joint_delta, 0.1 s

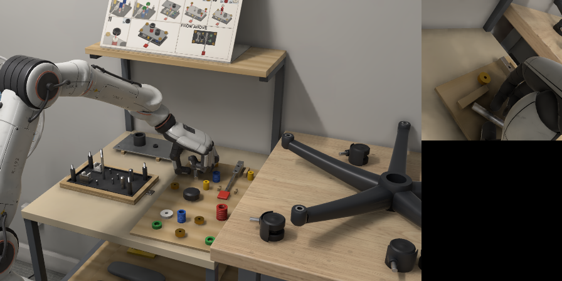R joints 5 26 94 -60 52 70, 715 -158 6, 2 -3 -100, 51 -86 4, 10, tips 25 44 154, 25 88 156, 9 62 105, -14 57 94, -31 56 84. Torso joints 342. Base. Camera -494 -786 785, 81 39 -44, 43 -90 1

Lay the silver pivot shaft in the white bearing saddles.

R500501501500501500495t499503500i500495500m500501500r500500501l500500500 B500500500
